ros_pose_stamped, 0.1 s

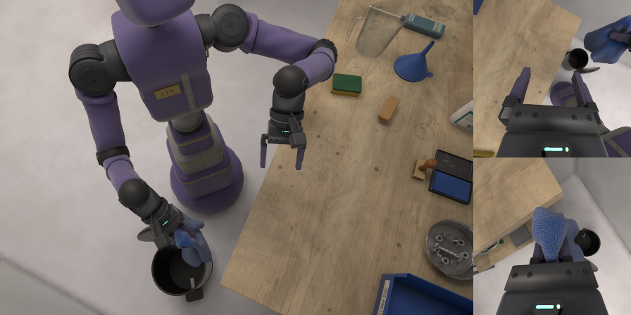R 437 -100 1000, 65 36 -68, 36 -92 -14, 17. L 377 160 1129, 61 -28 -74, -42 -91 0, 68. Camera 548 -5 1723, -34 12 -93, 36 93 -1
right_pose: {position: {x: 0.4372, y: -0.1004, z: 1.0004}, orientation: {x: -0.904, y: -0.142, z: -0.379, w: 0.138}}
right_gripper: {position: 0.0165}
left_pose: {position: {x: 0.3773, y: 0.1596, z: 1.1287}, orientation: {x: 0.911, y: -0.202, z: 0.350, w: 0.077}}
left_gripper: {position: 0.0676}

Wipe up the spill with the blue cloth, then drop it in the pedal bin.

right_pose: {position: {x: 0.4317, y: -0.1493, z: 0.9815}, orientation: {x: -0.928, y: -0.082, z: -0.350, w: 0.095}}
right_gripper: {position: 0.0085}
left_pose: {position: {x: 0.3772, y: 0.1593, z: 1.1288}, orientation: {x: 0.911, y: -0.201, z: 0.351, w: 0.077}}
